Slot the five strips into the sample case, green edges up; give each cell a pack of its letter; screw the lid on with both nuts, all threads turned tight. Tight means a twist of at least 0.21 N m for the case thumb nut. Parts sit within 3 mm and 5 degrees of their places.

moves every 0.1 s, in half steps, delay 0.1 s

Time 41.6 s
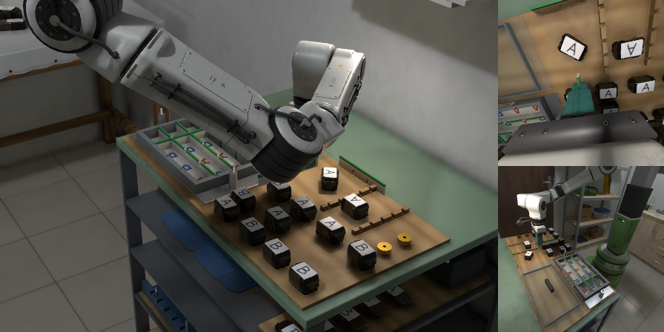C532 R528699575501600501552500415003e511642492

R416480574501498497500e494506564
R414492574501498497500e491508567
R413496575503498496500
R413500575
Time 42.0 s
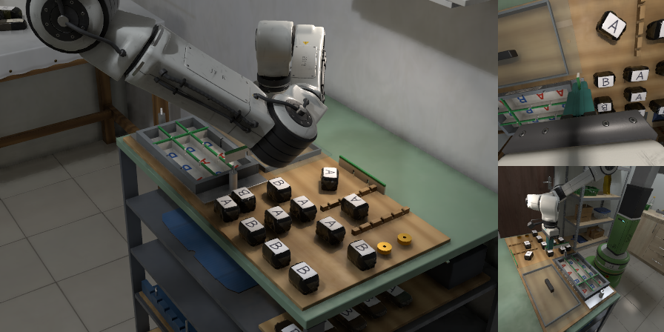C532 R511695591503600501553500415003e510643505

R413500575503500496500
R413500575503500496500
R414500574503498496500
R416510574504498498500
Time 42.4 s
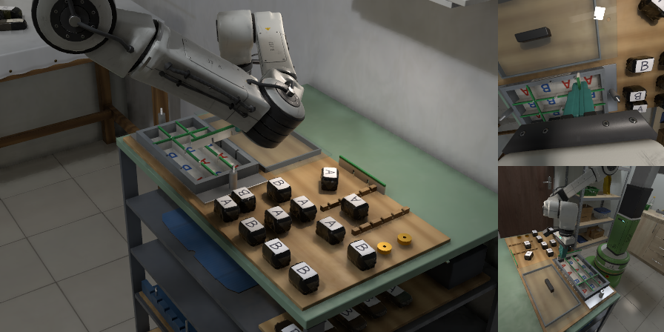C532 R492696607506600503553499415003e506644522

R422524568504498498500
R448540544
R477546521
R496532504
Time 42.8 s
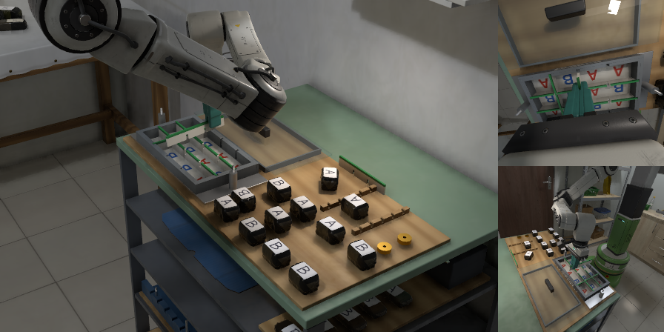C532 R479702619507600504554500416003e500644536

R498512501
hold
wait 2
R502502499
R502506499498500501500
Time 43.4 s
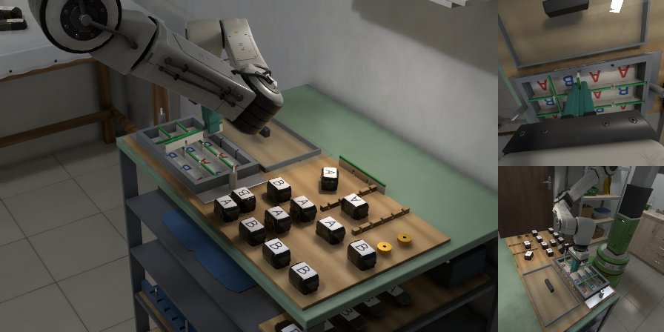C532 R479705619507600504554500416003e498645537

R502510499497500504500
R500510500
R500510500
R498510501e490510498
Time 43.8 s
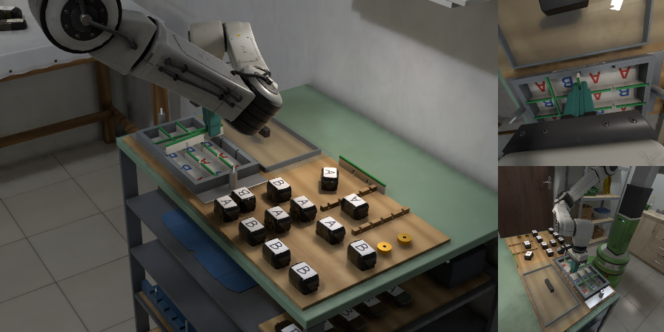C532 R479707619505600503554500416003e498646537

R497508499e492508497
R496506497498500501500
R499506498497500504500
R500508500496500506500
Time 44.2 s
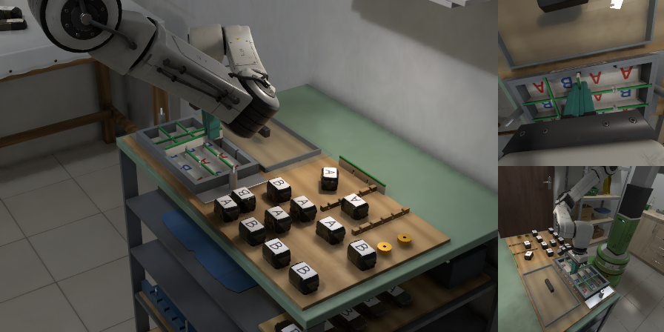C532 R479709619505600503554500416003e496647537

R500508500496500506500
R500510500496500506500
R500510500
R500510500
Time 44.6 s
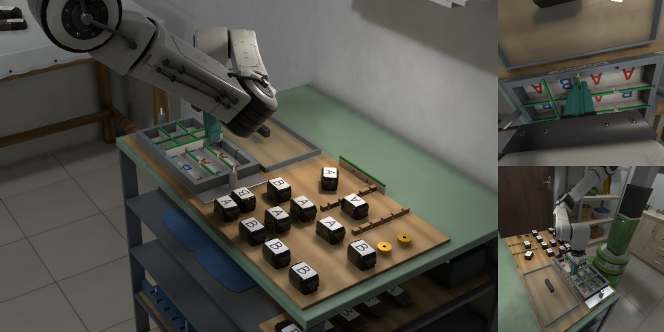C532 R479711619500600500554500416003e496647538

R500510500
R500512500
R500512500
R500512500
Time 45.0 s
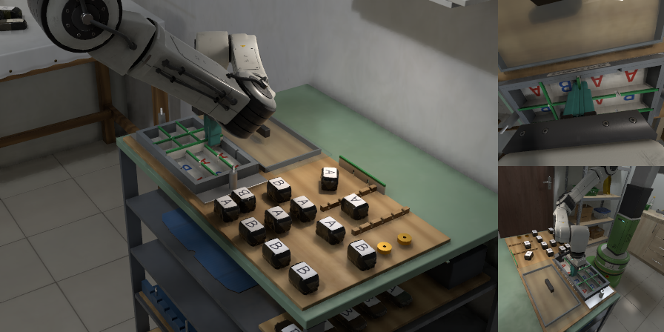C532 R479713619500600500554500416003e495648538

R500510500
R499510498
hold
hold
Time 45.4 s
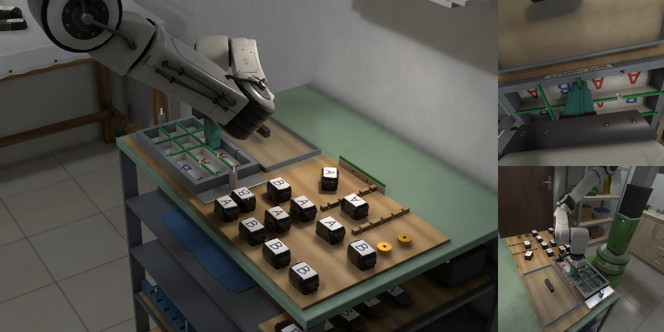C532 R479715619500600500554500416003e494648538

R500500500500500500510
hold
hold
hold
R500500500
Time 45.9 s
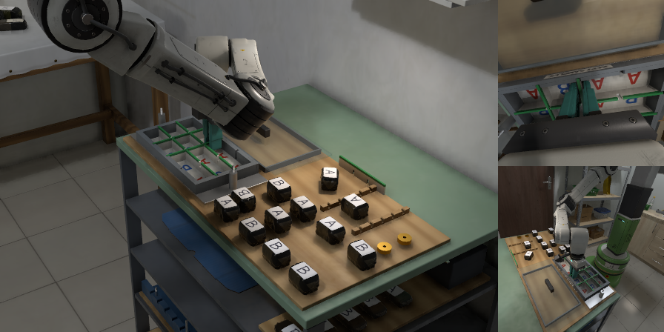C532 R479715619500600500554500416013e494648538

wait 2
R500474500
R505450497500498500503
R535446489500488500500
R563458479500478500500
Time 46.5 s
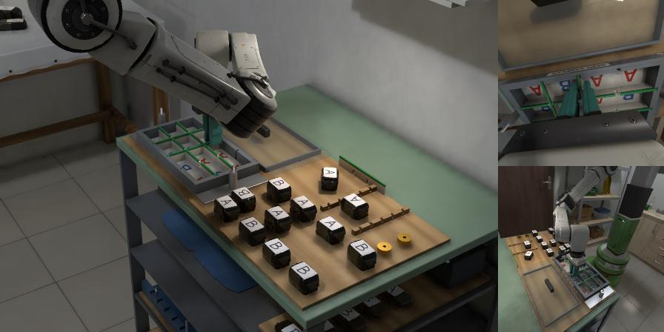C532 R479710619500600500555500416013e496647537

R574476474500468500500
R569490477500462500500
R567498477500462500500
R567500477499462498500
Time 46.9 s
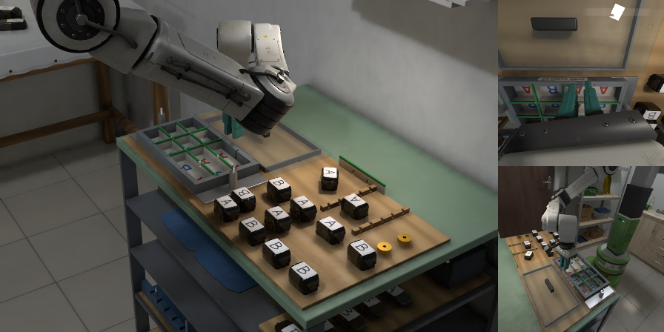C532 R493705614500600500571500430016e503642532

R566500476500460500500
R566500476500460500500
R567500477500462500500e518488478
R567498477500460500500e515488481
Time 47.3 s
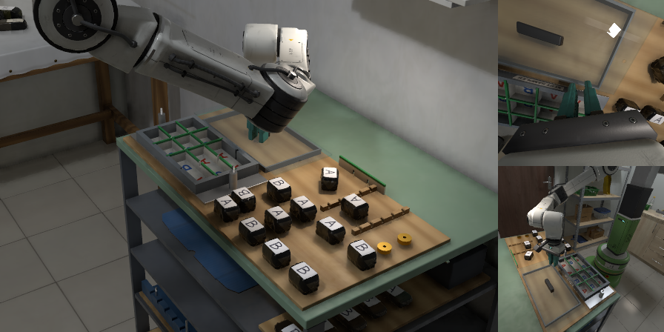C532 R507705609500600500588500453016e508639526

R567498477500460500500
R567498477500460500500
R567500477500462500500
R567498477500462500500
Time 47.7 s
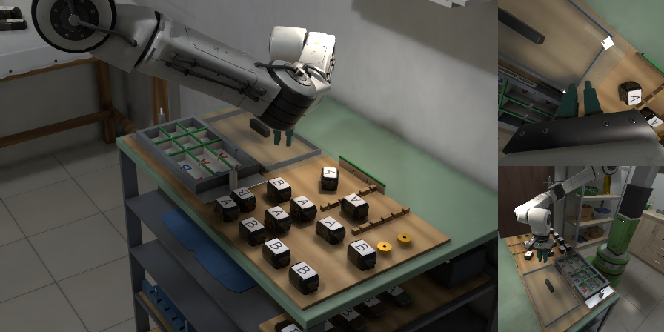C532 R521705604500600500598500480016e512635522

R566500476500460500500
R566500476500460500500
R567498477499460498500
R565498478502460499500
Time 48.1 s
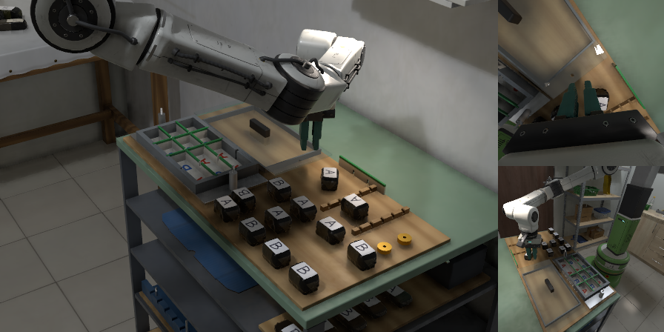C532 R535705599500600500600500509016e514631520

R567498477502460499500
R567500477500462500500
R571500476499462498500
R571502476500464500500
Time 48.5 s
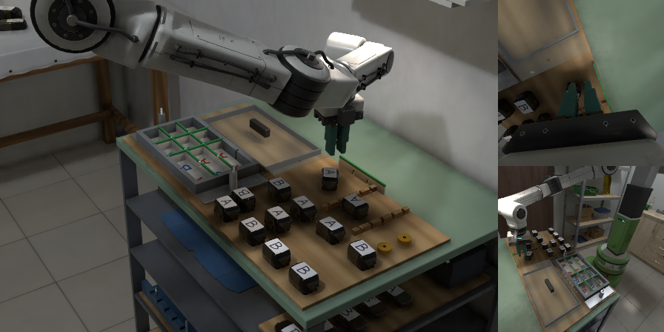C532 R549705594500600500593500537016e516628521

R559510479500474500500
R540518486500486500500
R521514492
R507506496
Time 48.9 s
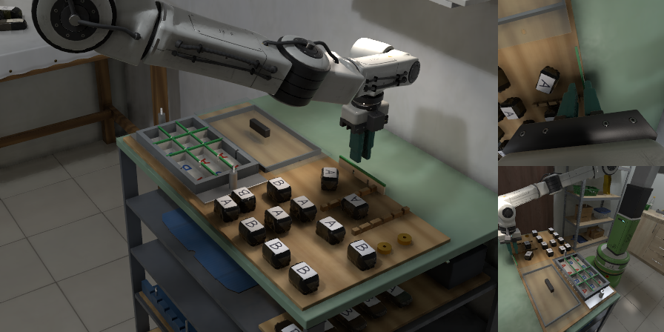C532 R562707590499600500584501554016e516625525

hold
hold
hold
R500510500
R500522500
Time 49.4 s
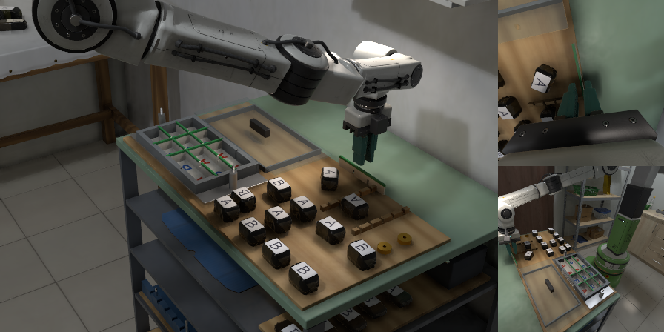C532 R563708589500600500584500554016e516625526

R498532501
R500532500
R500530500
R500524500
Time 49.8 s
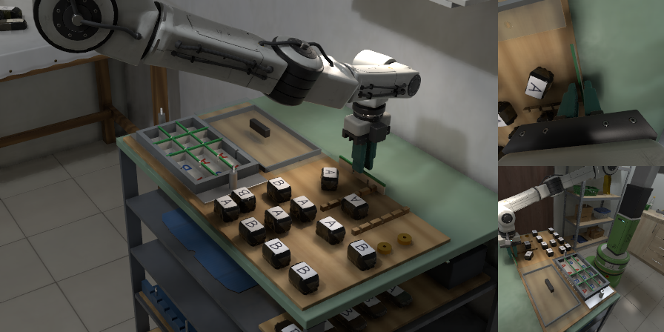C532 R563714590500600500584500554016e514627529

R500514500
hold
hold
R500498500500500500484
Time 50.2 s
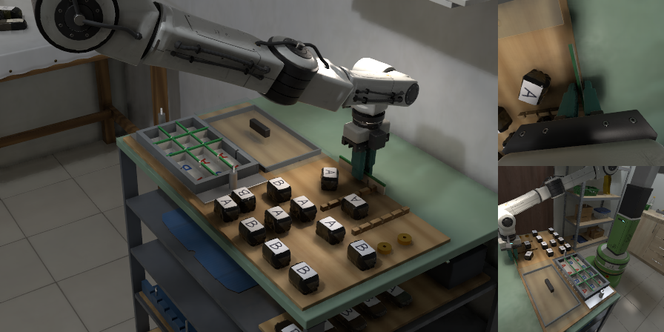C532 R563717590500600500584500554016e512628531

hold
hold
hold
hold
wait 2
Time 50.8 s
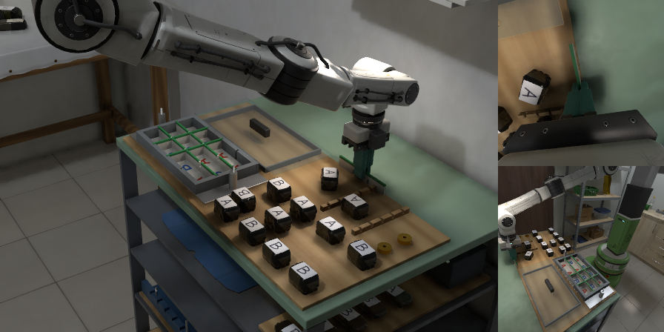C532 R563717590500600500584500554003e512628531

hold
R500484500
R498466501
R489440501500504500500
R479424502500512500500
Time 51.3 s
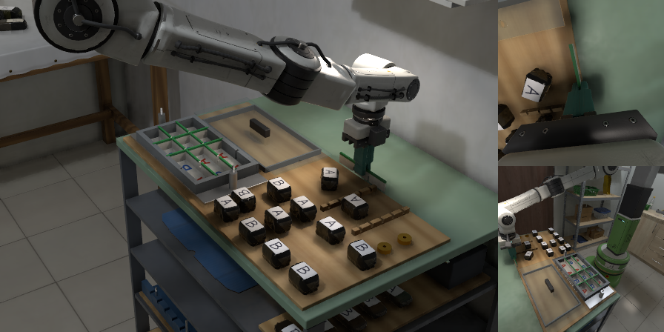C532 R563714590500600500584500554003e514627529

R461430502500524500500
R445448503499532503500e512502458
R436464506497536504500
R432474507497538504500
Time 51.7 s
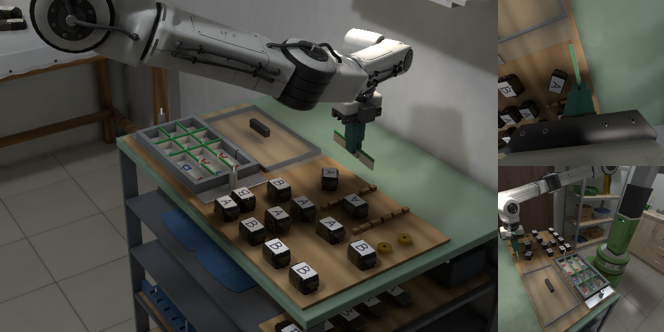C532 R555700590500600500591500541003e518625518

R431482506496540502500
R428488505498540501500
R429492506499538503500
R429494506499538503500
